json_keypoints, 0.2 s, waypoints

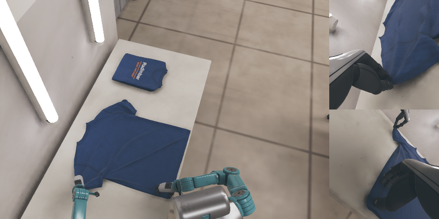R 379 -13 25, 1 1 -100, 70 71 2, 38, tips 15 21 124, 21 73 125, 4 74 125. L 636 390 47, 14 15 -98, -98 18 -11, 0, tips 15 -36 125, 21 -50 126, 5 -49 125. Base. Camera -96 330 1726, 48 -30 -83, -49 -87 4
{"right": {"points": [377.5, -14.3, 144.8, 358.6, -33.6, 24.4, 399.1, 7.5, 25.3], "thumb": [15.3, 20.7, 124.1], "index": [21.0, 73.4, 125.5], "middle": [4.1, 73.5, 125.5]}, "left": {"points": [619.8, 373.0, 164.3, 626.6, 392.3, 45.6, 646.2, 388.7, 47.8], "thumb": [15.2, -36.4, 125.0], "index": [21.1, -50.1, 125.6], "middle": [4.6, -49.3, 124.7]}, "base": [0.0, 0.0, 0.000]}

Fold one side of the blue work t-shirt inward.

{"right": {"points": [378.4, -12.6, 143.2, 359.4, -32.0, 22.8, 400.2, 9.4, 23.7], "thumb": [15.4, 20.4, 124.1], "index": [20.9, 73.6, 125.5], "middle": [4.1, 73.9, 125.5]}, "left": {"points": [619.8, 373.1, 164.2, 626.6, 392.4, 45.5, 646.2, 388.8, 47.7], "thumb": [20.0, -77.0, 103.2], "index": [18.1, -23.3, 111.5], "middle": [5.0, -37.8, 118.1]}}
